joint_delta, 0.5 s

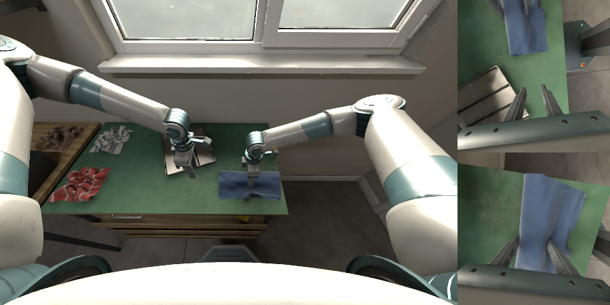R joints 82 26 -115 112 -108 67 2, 492 -99 16, 0 0 -100, -100 2 0, 76. L joints 104 32 -125 126 83 -61 1, 466 151 131, -1 -1 -100, -100 1 1, 39. Torso joints 772. Base. Head 0 52. Camera 131 0 690, 61 0 -79, 0 -100 0

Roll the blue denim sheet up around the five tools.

R499499500499500500500484 B500500500 E501500
